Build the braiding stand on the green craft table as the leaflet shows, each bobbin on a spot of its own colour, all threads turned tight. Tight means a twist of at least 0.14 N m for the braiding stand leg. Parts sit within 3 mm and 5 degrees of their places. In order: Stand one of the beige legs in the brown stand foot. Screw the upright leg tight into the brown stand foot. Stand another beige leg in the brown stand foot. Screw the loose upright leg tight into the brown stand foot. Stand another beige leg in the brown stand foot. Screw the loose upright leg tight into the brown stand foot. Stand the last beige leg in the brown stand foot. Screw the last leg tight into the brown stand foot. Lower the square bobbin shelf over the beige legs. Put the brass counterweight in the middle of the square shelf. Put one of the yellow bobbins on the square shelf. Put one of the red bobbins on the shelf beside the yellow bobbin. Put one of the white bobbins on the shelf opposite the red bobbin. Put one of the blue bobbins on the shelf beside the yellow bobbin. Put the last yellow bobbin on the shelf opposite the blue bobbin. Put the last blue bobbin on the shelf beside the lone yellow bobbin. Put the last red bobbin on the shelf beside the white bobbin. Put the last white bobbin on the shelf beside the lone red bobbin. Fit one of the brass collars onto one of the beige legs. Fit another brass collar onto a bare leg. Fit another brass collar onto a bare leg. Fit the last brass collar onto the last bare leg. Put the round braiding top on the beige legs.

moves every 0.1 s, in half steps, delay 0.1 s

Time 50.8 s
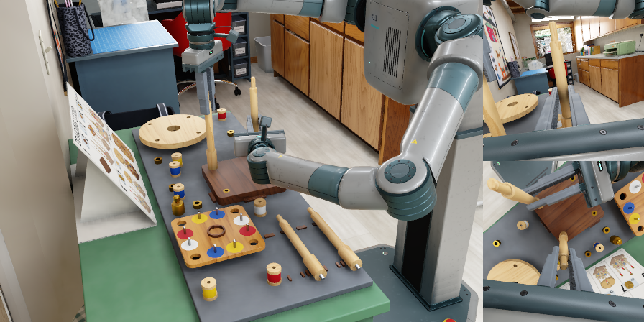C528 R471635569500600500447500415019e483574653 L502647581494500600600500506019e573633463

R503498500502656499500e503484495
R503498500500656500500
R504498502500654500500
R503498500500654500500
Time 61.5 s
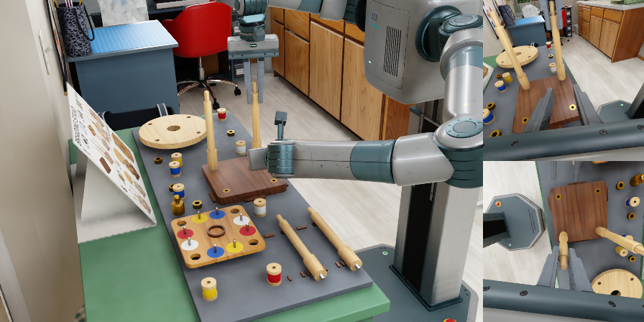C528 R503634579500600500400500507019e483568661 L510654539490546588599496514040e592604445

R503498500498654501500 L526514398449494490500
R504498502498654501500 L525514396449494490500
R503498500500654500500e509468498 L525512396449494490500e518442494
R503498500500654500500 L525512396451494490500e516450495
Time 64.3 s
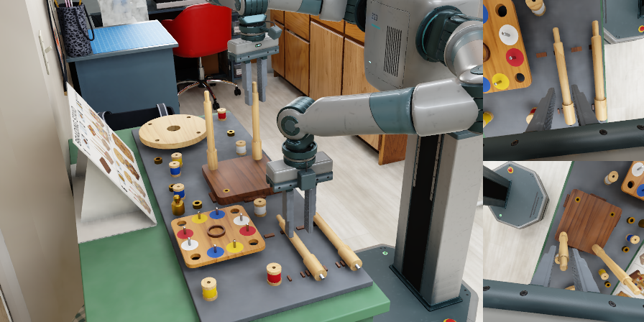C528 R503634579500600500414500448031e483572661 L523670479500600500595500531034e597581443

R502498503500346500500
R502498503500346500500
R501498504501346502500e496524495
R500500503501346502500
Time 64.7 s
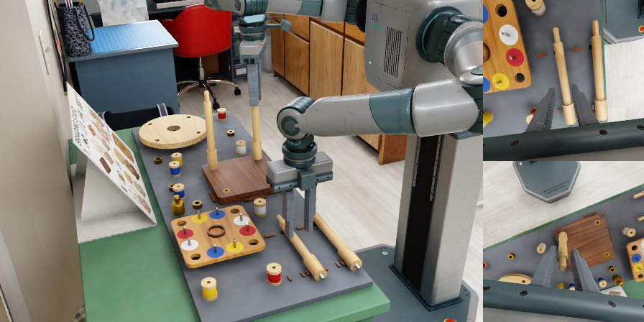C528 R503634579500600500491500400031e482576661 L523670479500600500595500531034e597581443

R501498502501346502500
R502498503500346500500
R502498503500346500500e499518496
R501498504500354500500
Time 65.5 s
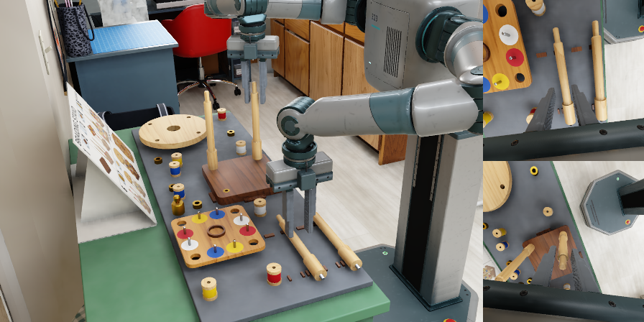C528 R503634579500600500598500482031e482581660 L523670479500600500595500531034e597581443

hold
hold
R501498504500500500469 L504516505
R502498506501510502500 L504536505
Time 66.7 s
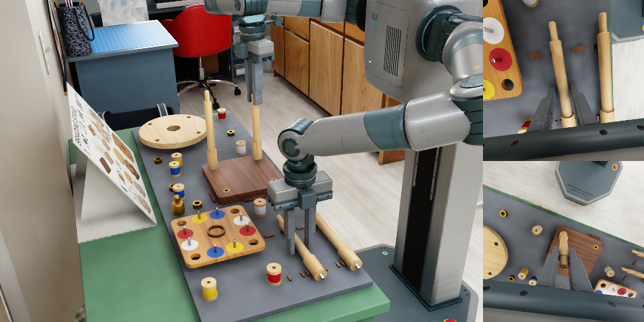C528 R503634579500600500542500409019e482578660 L523682480500600500595500532019e595585443

R504498502500656500500 L501500502500500500500
R504498502500656500500e504472499
R504498502500654500500
R504498502500654500500
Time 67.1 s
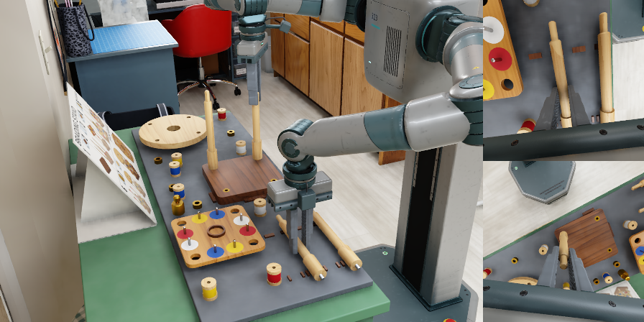C528 R503634579500600500461500408019e482574661 L523682480500600500595500532019e595585443

R504498502500654500500
R504498502500656500500
R504498502500656500500
R503498500500656500500e506470501
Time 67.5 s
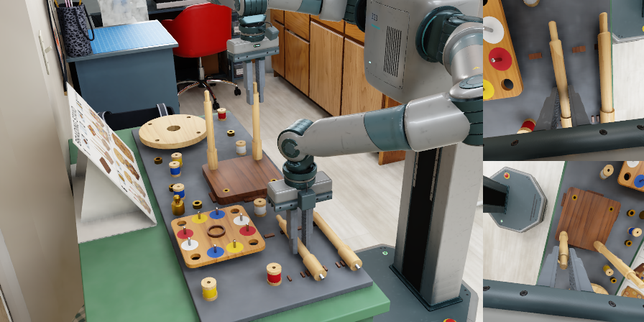C528 R503634579500600500410500457019e483570662 L523682480500600500595500532019e595585443

R503498500500656500500
R503498500500656500500
R503498500500654500500
R501498502500654500500
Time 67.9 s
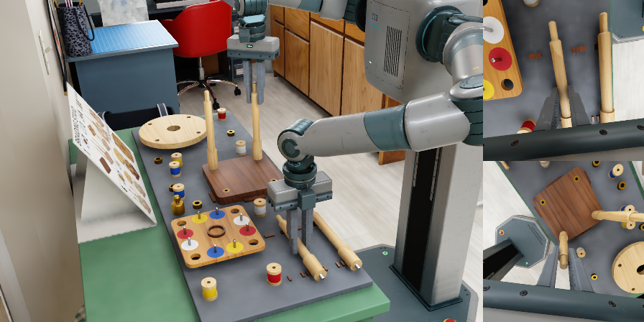C528 R503634579500600500408500539019e484566662 L523682480500600500595500532019e595585443

R501498502500654500500e509466498
R501498502501654502500
R501498502501654502500
R501498502501654502500
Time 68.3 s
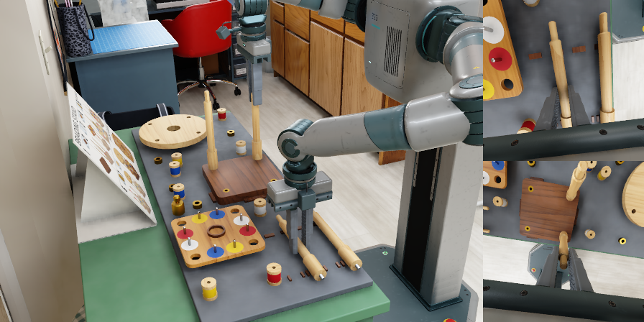C528 R503634579500600500477500597019e485561662 L523682480500600500595500532019e595585443

R500498503500654500500
R500498503501646502500
R501498504501608502500
hold
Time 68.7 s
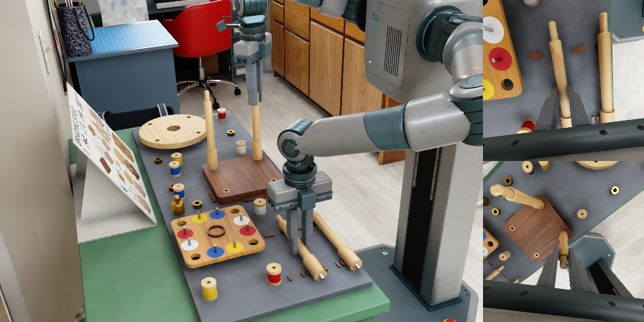C528 R503634579500600500548500588019e487556662 L523682480500600500595500532019e595585443

R501498504
hold
hold
hold
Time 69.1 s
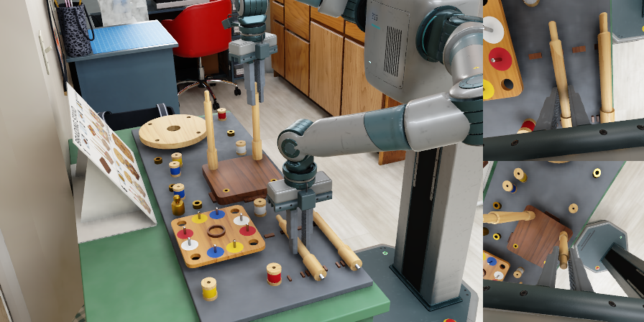C528 R503634579500600500576500565019e487554662 L523682480500600500595500532019e595585443

R501498504501502502512 L501474502
R501498504501494502500 L501450504503500500500
R501498504501456502500e498508497 L496422514512502503500
R502498503500410500500 L491408525527504505500
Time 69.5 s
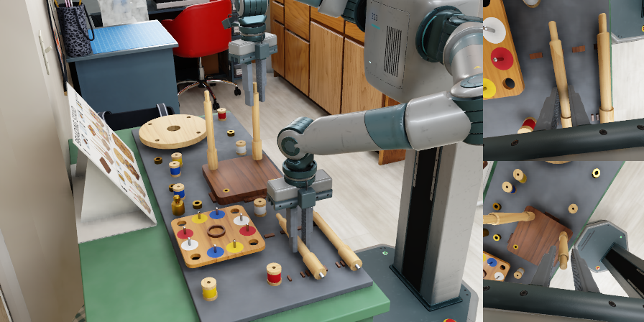C528 R503634579500600500577500564031e487554662 L523681480500600500595500532019e595584443

R502498503500374500500 L483400534539506507500
R501498502500356500500 L480400539546506510500
R501500502500350500500e490534497 L477400541550506512500e528492493
R500500503500348500500 L475404545551506510500
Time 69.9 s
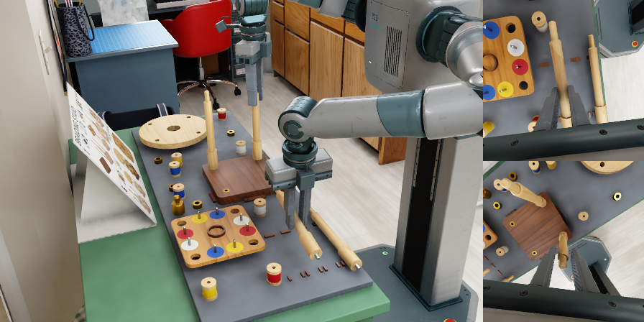C528 R503634579500600500530500595031e486558662 L521666484497598517596497529019e601582442

R501500504502346499500 L471412551551508510500
R501498504502346499500 L468422556551508510500
R502498503500346500500 L463434562551508510500
R501500502500346500500e493528498 L456444567553506512500
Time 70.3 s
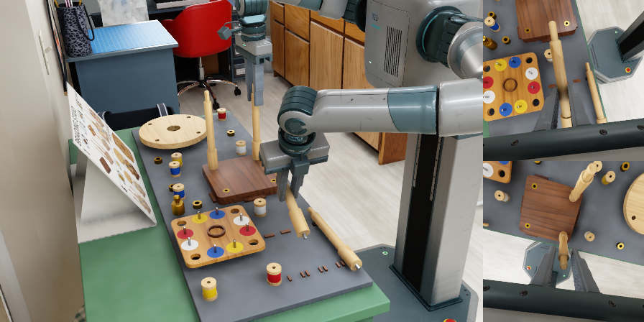C528 R503634579500600501450499586031e485563662 L517652491494590544597495525019e604582441

R501500502500346500500 L451456574553506512500
R501498502500346500500 L446464580551506510500
R502498503500346500500 L443474586550506512500e444542513
R501500504502346499500 L441480587550506512500e440548517
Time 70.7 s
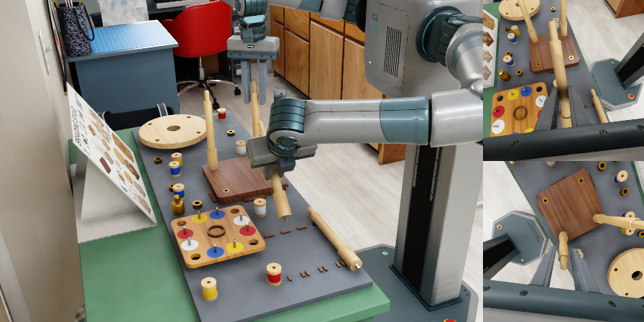C528 R503634579500600500402499521031e484567662 L510644502491573568598494519019e599587442

R501500504500346500500 L440484588550506512500e433556522
R502498503500348500500 L438484587551506510500e430568527
R501498502500348500500 L438484587551506510500e426576533
R502498503502346499500 L438484587551506510500e426580538
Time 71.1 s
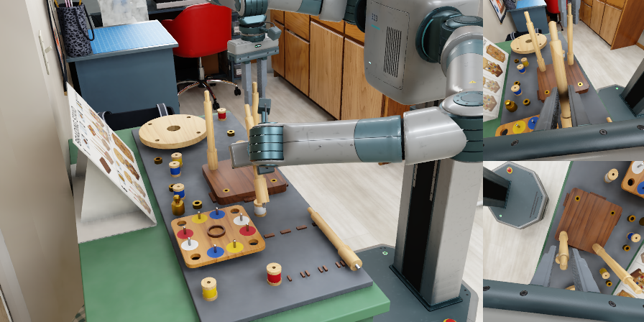C528 R503634579499600500419500441031e483572662 L500642516491552585599495514019e590594445

R502500503502346499500 L440484585551506510500e425582544
R501498502502346499500 L440484583551506510500e426586551
R501498502500346500500 L444488577551504510500e426588555
R501498502500346500500 L449494571549504510500
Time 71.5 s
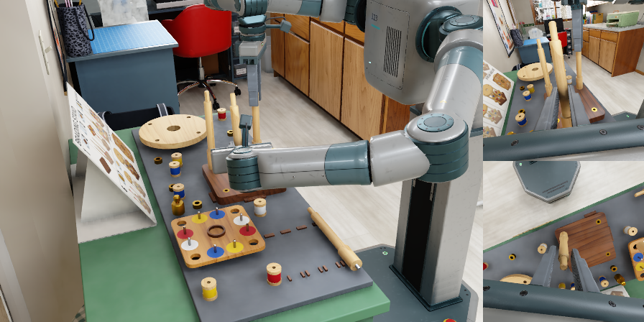C528 R503634579500600500479500402031e482576661 L491640527492529595600496509019e579607451

R502500503500346500500 L461508557537504509500
R502498503500346500500 L471524543525502506500
R502498503500346500500e498522497 L482540529
R502498503500354500469 L491550517507500502500
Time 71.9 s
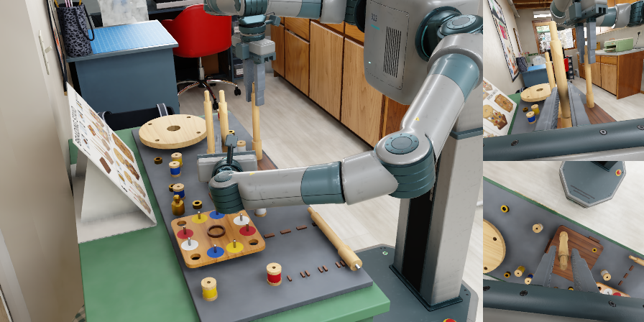C528 R503634579500600500558500419031e482580660 L483640537494504600600499506019e569619459

R502498503501394502500 L499538508503500500500
R502500503501448502500 L502522506
R502500503500522500500
R502500503500582500500
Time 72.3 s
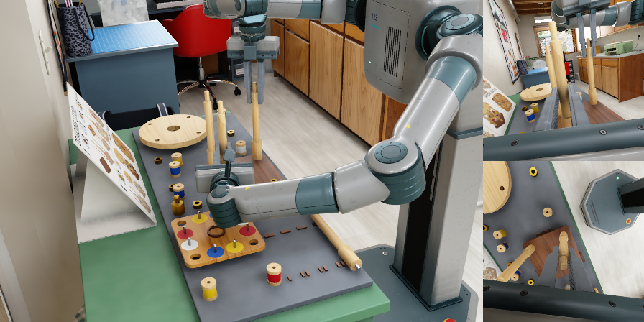C528 R503634579500600500598500479019e481582660 L482647540494500600600500506019e567624463

R502500503500624500500e503480500
R502500503500644500500 L501498502
R502500503500650500500
R502500503500652500500
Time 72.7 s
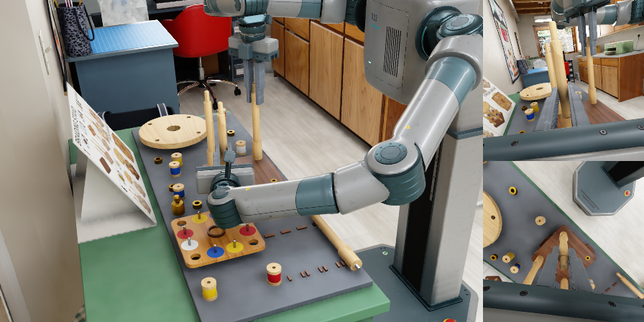C528 R503634579500600500574500433019e482579660 L482647540495500600600500505019e567624463

R502500503500654500500
R502500503500654500500
R502500503500654500500
R502500503501654502500e503476500
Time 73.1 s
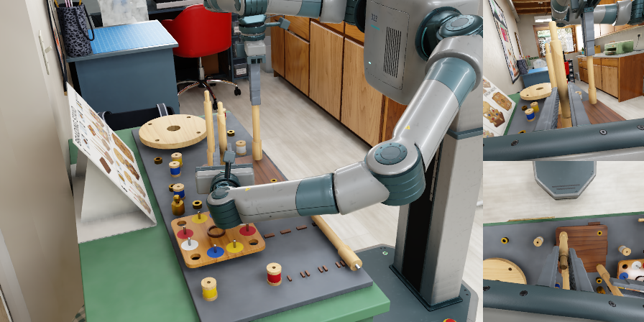C528 R503634579500600500510500401019e482576661 L482647540495500600600500505019e567624463

R502500503501654502500
R501500504501654502500
R501500504501654502500
R501500504501654502500e504474502
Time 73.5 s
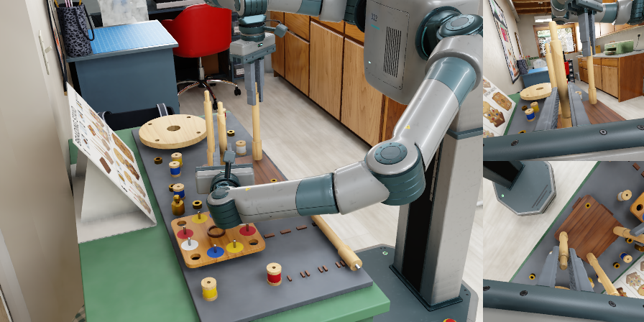C528 R503634579500600500426500433019e483572661 L482647540494500600600500506019e567624463

R502500503501654502500
R502500503501654502500
R502500503501654502500
R502500503501654502500e506472498
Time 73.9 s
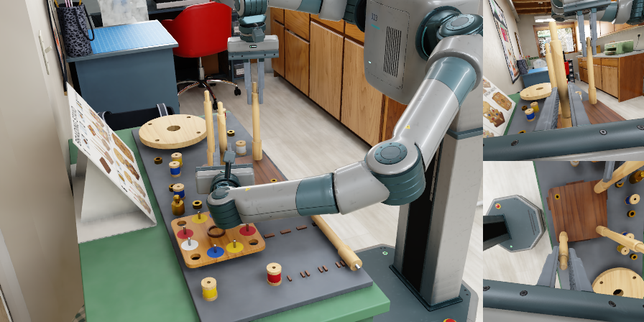C528 R503634579500600500401500510019e483568662 L482647540495500600600500505019e567624463

R502500503500654503500
R502500503500654503500
R502500503501654502500
R502500503500654500500e509468498
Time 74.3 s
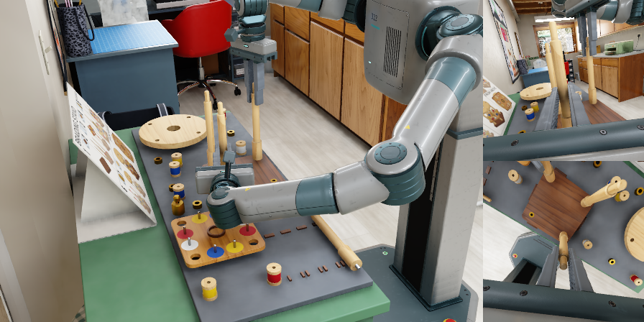C528 R503634579500600500441500581019e484564662 L482647540495500600600500505019e567624463

R502500503500654503500
R502500503500654503500
R502500503501654502500
R502500503500646500500
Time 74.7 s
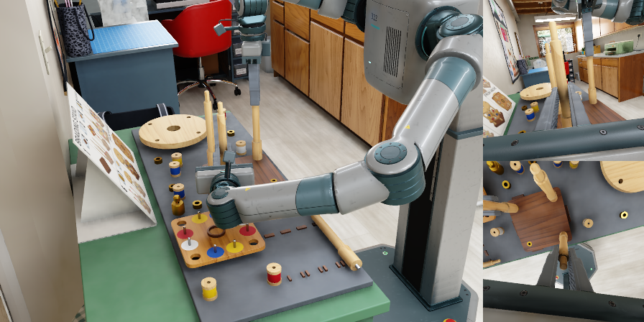C528 R503634579500600500510500600019e486558662 L482647540495500600600500505019e567624463

R502500503500608500500
hold
hold
hold
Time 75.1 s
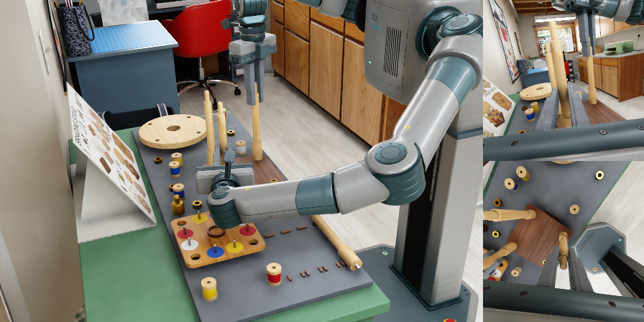C528 R503634579500600500573500568019e487554662 L482647540495500600600500505019e567624463

hold
hold
R502498503
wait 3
R502498503500500500500
hold
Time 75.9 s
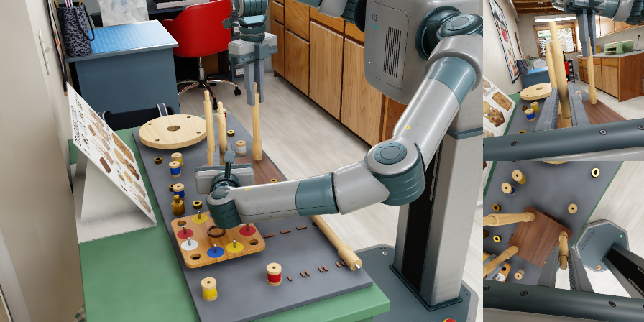C528 R503634579500600500578500563019e487554662 L482647540495500600600500505019e567624463

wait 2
R502498503500500500512
hold
R501500502501494502500
R500500500501456502500
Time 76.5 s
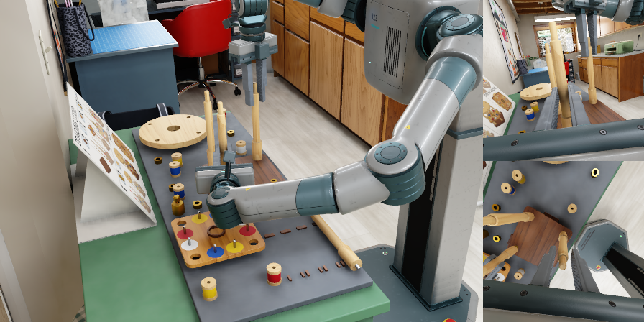C528 R503634579500600500578500563031e487554662 L482647540495500600600500505019e567624463

R502500499500410500500
R501500502500374500500
R502500503500356500500
R502498503500350500500
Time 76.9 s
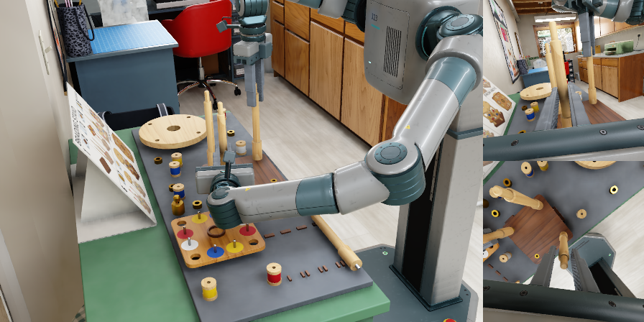C528 R503634579500600500541500591031e486557661 L482647540494500600600500506019e567624463

R502498503500348500500e492532499
R502498503502348499500
R501498502500346500500
R501500502500346500500
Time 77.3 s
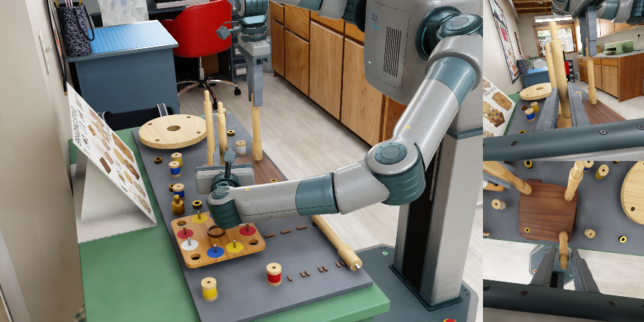C528 R503634579500600500461499592031e485562662 L482647540495500600600500505019e567624463

R501498502500346500500
R502500503500346500500e493530498
R502498503500346500500
R502500503502346499500
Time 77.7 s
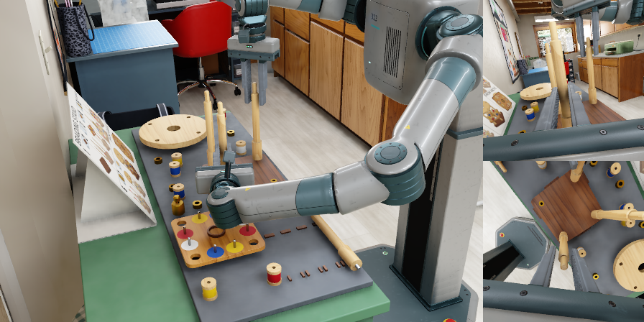C528 R503634579500600500405500532031e484567661 L482647540494500600600500506019e567624463

R501498502502346499500
R501498502500346500500
R501498502500346500500e496526495
R502498503500346500500
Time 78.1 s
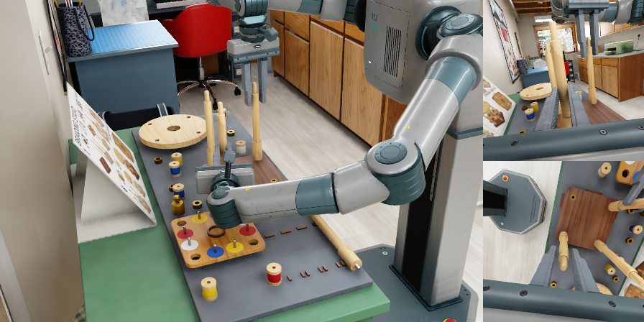C528 R503634579500600500408500461031e483572661 L482647540494500600600500506019e567624463

R502498503500346500500
R502500503500346500500
R501500502500346500500
R501500502503346500500e496522495
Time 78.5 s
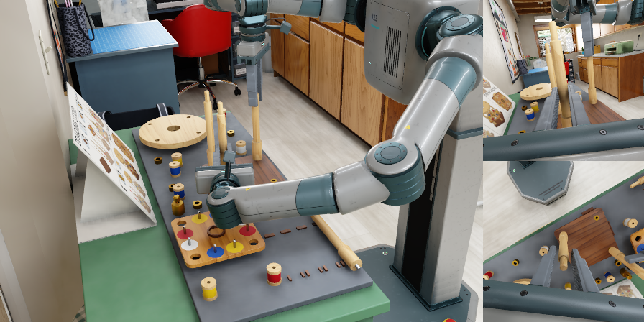C528 R503634579500600500478500403031e482576661 L482647540495500600600500505019e567624463

R501498502503346500500
R501498502501348502500
R502498503500348500500
R502500503500346500500
